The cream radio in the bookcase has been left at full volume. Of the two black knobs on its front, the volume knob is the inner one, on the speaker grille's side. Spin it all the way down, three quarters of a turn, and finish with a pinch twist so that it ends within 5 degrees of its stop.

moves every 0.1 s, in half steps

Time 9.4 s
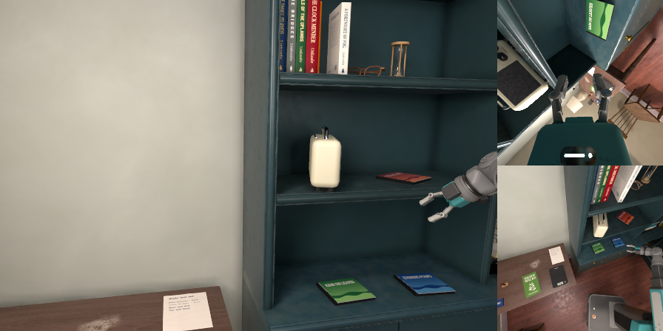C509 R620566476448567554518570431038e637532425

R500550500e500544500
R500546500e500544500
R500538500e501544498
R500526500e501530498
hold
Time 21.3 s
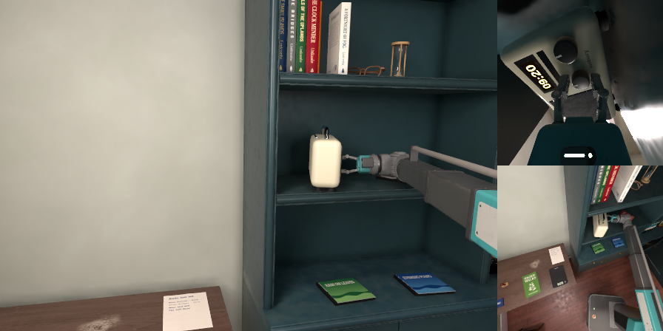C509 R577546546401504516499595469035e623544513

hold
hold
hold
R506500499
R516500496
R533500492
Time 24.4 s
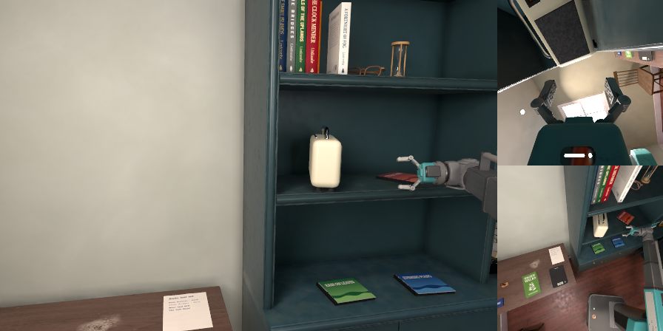C509 R611546508401504516499595469070e652544476

done
